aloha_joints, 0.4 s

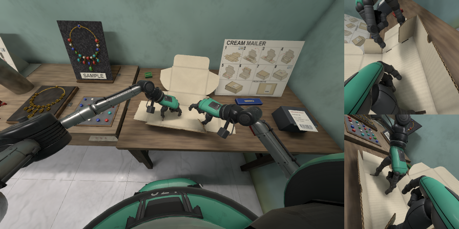R joints -12 35 0 131 51 -52 -18, 413 -167 80, 25 21 -95, 75 58 32, 49, tips 14 3 124, 15 90 125, 7 44 74, -10 40 66, -21 39 60. L joints 63 22 -76 78 86 -56 -46, 473 -53 17, 0 0 -100, 2 100 0, 48, tips 15 -3 124, 15 -89 125, 6 -44 74, -10 -40 66, -21 -39 60. Torso joints 262. Base. Head -7 49. Camera 119 -10 525, 57 -8 -82, -12 -99 1
[1.102, 0.378, -1.322, 1.370, 1.500, -0.985, -0.799, 0.50, 0.015, -0.003, 0.124, 0.015, -0.089, 0.125, 0.006, -0.044, 0.074, -0.010, -0.040, 0.066, -0.021, -0.039, 0.060, -0.212, 0.607, 0.002, 2.283, 0.884, -0.914, -0.322, 0.51, 0.014, 0.003, 0.124, 0.015, 0.090, 0.125, 0.007, 0.044, 0.074, -0.010, 0.040, 0.066, -0.021, 0.039, 0.060, 0.262, 0.000, 0.000, 0.000, -0.117, 0.850]

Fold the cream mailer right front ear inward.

[1.081, 0.380, -1.320, 1.350, 1.511, -0.969, -0.838, 0.50, 0.012, -0.003, 0.124, 0.015, -0.088, 0.125, 0.006, -0.044, 0.074, -0.009, -0.040, 0.066, -0.021, -0.039, 0.060, -0.165, 0.515, -0.149, 2.294, 0.581, -1.029, -0.141, 0.49, 0.015, 0.005, 0.125, 0.015, 0.090, 0.125, 0.007, 0.044, 0.074, -0.010, 0.040, 0.066, -0.021, 0.039, 0.060, 0.261, 0.000, 0.000, 0.000, -0.118, 0.849]
